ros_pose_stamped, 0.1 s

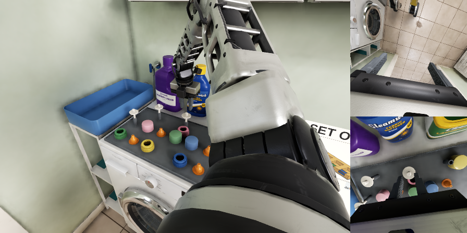R 325 -671 133, -1 -19 -98, -100 5 0, 30. L 379 140 451, 0 0 -100, 0 100 0, 110. Base. Head -63 34. Camera 80 -79 514, 37 -74 -56, -89 -45 0
right_pose: {position: {x: 0.3252, y: -0.6709, z: 0.1325}, orientation: {x: 0.686, y: -0.721, z: 0.068, w: 0.070}}
right_gripper: {position: 0.0298}
left_pose: {position: {x: 0.3788, y: 0.1401, z: 0.4508}, orientation: {x: 0.000, y: 1.000, z: 0.000, w: 0.001}}
left_gripper: {position: 0.1100}
base: {forward: 0.0000, left: 0.0000, turn_left: 0.000}
head: {pan: -1.101, tilt: 0.600}

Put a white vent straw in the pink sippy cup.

right_pose: {position: {x: 0.3247, y: -0.6723, z: 0.1245}, orientation: {x: 0.686, y: -0.721, z: 0.067, w: 0.070}}
left_pose: {position: {x: 0.3788, y: 0.1399, z: 0.4508}, orientation: {x: 0.000, y: 1.000, z: 0.000, w: 0.001}}
